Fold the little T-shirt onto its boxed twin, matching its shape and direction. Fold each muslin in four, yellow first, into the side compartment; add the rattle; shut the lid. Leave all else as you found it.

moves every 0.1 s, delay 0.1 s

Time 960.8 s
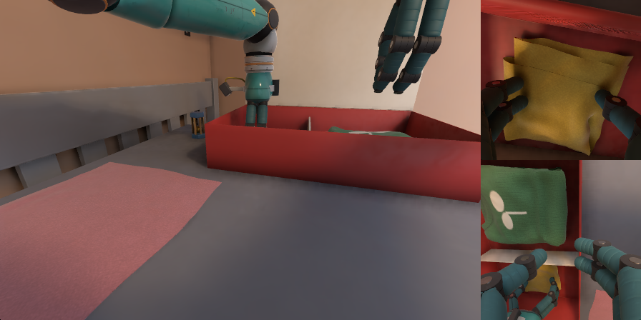C522 R551501326500598518470517406029t500476645i512523646m488523647e611444272 L511534366503600499519500598067t500542646i512455647m488460646e463474308 E508522

L500503500t500485498i500513499
Li500511499m500509499
Lt500496500i500508500m500506500
L500499501
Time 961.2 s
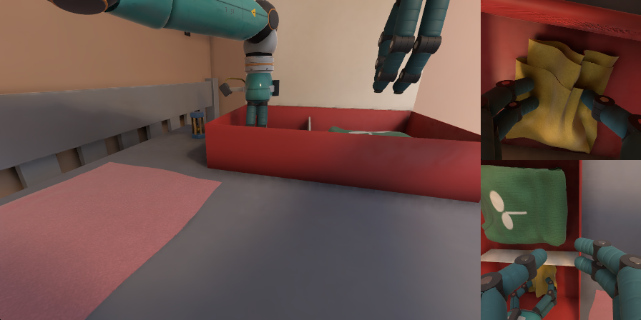C522 R551501326500598518470517406029t500476645i512523646m488523647e611444272 L511534366503600499519501598045t500530644i512465646m488470646e463475308 E508522

L500495501t500500501
L501490500m500502500
L500486500t500503501m500497501
L500485500501501499500t500511501i500491501m500488501
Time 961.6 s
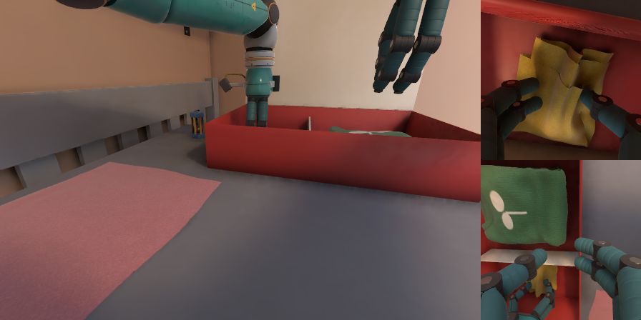C522 R551501326500598518470517406029t500476645i512523646m488523647e611444271 L511530366503600499519500598043t500530645i512469646m488472646e463473308 E508522

L500486500t500516500i500486500m500483500
Li500487500m500486500
L500498500
Lt500503500
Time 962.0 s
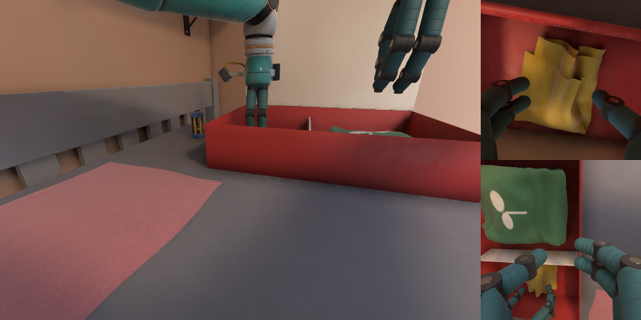C522 R551501326500598518470517406029t500476645i512523646m488523647e611444271 L511527366504600500520500598072t500545645i512456646m488456647e461471309 E508522

L499500501t500495500i500505500m500505500
L498500502500502500500m500505500
L497501503501503500500m500505500
L496501504501504500500t500495500i500505500m500505500
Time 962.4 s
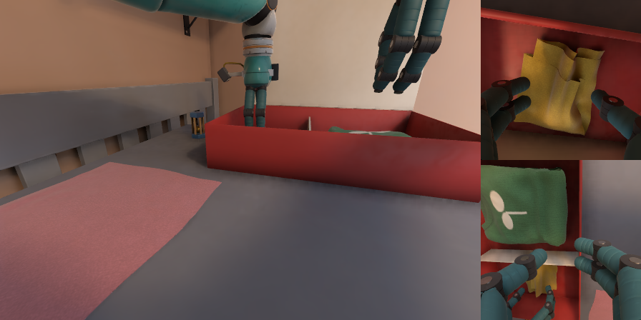C522 R551501326500598518470517406029t500476645i512523646m488523647e611444271 L510527367504600500523499597063t500541645i512460646m488460647e461471309 E508522

L495502504501504500500t500498500i500501500m500501500
L496503503500505500500t500491499i500507499m500507499
L497505502500504500500t500498500i500502500m500502500
L499507501t500489499i500509499m500509499
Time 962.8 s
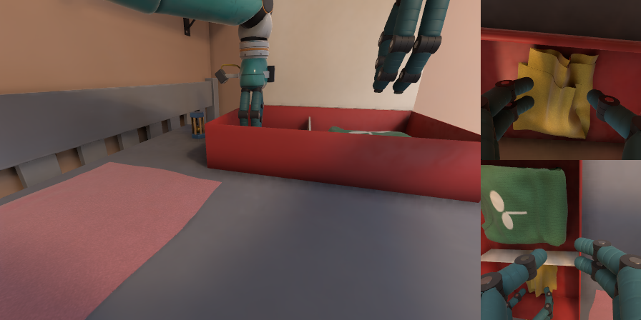C522 R551501326500598518470517406029t500476645i512523646m488523647e611444271 L509528368504600500528498596053t500535645i512465646m488465646e461471309 E508522

L499510501501501500500t500502501i500500501m500500501
L499511501m500499500
L499508500
L500504500i500498500
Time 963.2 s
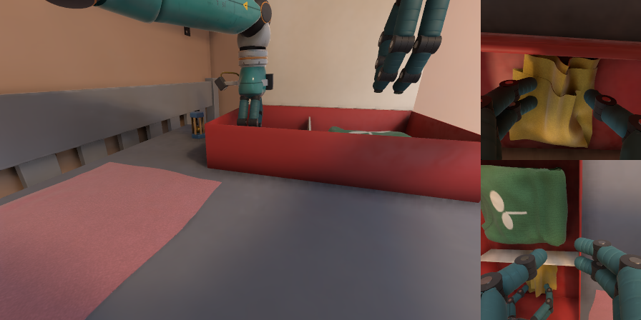C522 R551501326500598518470517406029t500476645i512523646m488523647e611444271 L509532368504600501529498596054t500536646i512465647m488465646e460474309 E508522

hold
hold
hold
L500502499498500501500
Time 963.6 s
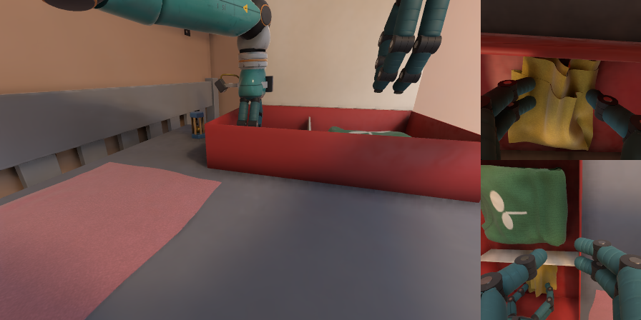C522 R551501326500598518470517406029t500476645i512523646m488523647e611444271 L509532369504600501529498596055t500537646i512464647m488465646e460474309 E508522

L500503499497500502500
L500503499
L500502499499500500500
L499503500
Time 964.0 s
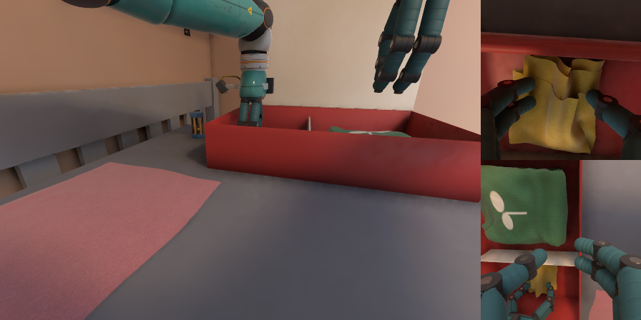C522 R551501326500598518470517406029t500476645i512523646m488523647e611444271 L509533368503600498529501596055t500537646i512464647m488465646e464473308 E508522

L500502500
L500502500
L500502500
L500503500
Lt500501499i500499500m500499500
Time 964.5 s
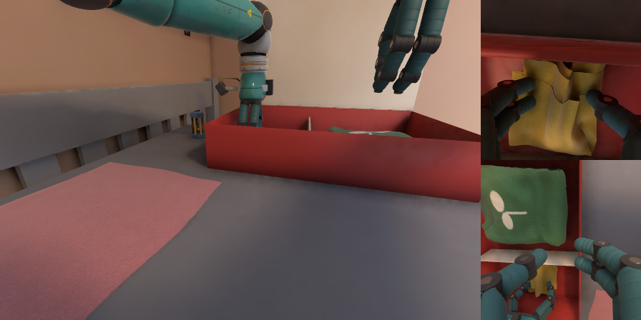C522 R551501326500598518470517406029t500476645i512523646m488523647e611444271 L509534368503600498529501596056t500537645i512464646m488464646e465474308 E508522

L500502500
Lt500503499i500498500m500498500
Lt500503500i500497500
L500502499i500496500m500497500
Li500495501
Lt500502500i500494501m500497500
Li500494501
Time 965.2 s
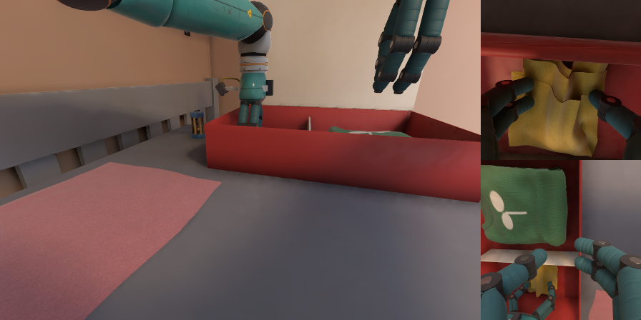C522 R551501326500598518470517406029t500476645i512523646m488523647e611444271 L509534368503600498529501596061t500540645i512462646m488462646e464474308 E508522

L500502499t500503501i500493501m500497501
Li500493501
Lt500502500i500493500m500498500
Li500494500
